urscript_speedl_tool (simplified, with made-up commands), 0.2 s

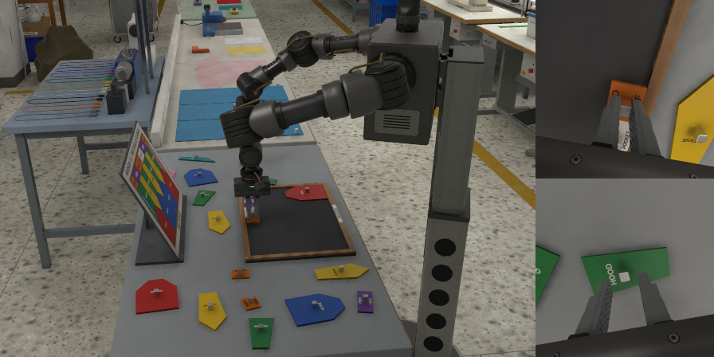R -85 905 2147, 0 100 0, -45 0 89, 31. L -64 913 1697, 0 100 0, -100 0 -9, 12. Base. Camera 955, -1 42 91, 100 2 0

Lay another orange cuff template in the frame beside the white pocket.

right: speedl(in_tool([0.000, -0.003, 0.047, 0.00, 0.00, 0.00]), a=5)
right: rq_move(184)
left: speedl(in_tool([0.000, 0.001, 0.027, 0.00, 0.00, -0.05]), a=5)
left: rq_move(255)
set_base([0.000, 0.000, 0.00])
